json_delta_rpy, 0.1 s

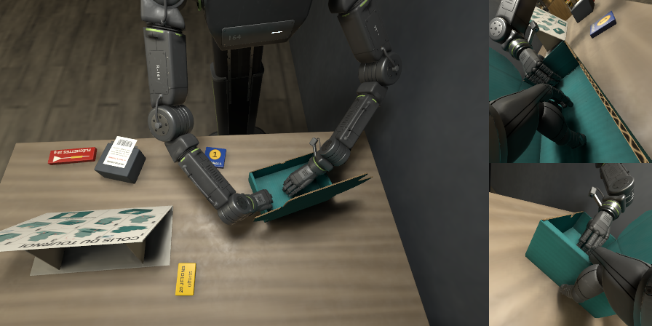R 462 -49 18, -12 6 -99, -21 98 9, 13, tips 13 28 104, 17 53 105, 3 53 104, -11 51 102, -24 52 92. L 426 94 15, 1 0 -100, -27 96 -1, 56, tips 11 -8 105, 17 -72 106, 3 -80 105, -11 -80 103, -23 -81 89. Base. Camera 675 -186 829, -41 13 -90, 23 97 4

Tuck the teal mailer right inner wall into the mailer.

{"right": {"position": {"x": 0.3, "y": -0.3, "z": 1.5}, "grip": 0.00, "index": {"index_x": -0.1, "index_y": -1.6, "index_z": -0.3}, "middle": {"middle_x": 0.1, "middle_y": -1.7, "middle_z": -0.5}, "little": {"little_x": 0.5, "little_y": -1.0, "little_z": 0.0}}, "left": {"position": {"x": 0.5, "y": -0.1, "z": -0.3}, "grip": 0.85}}
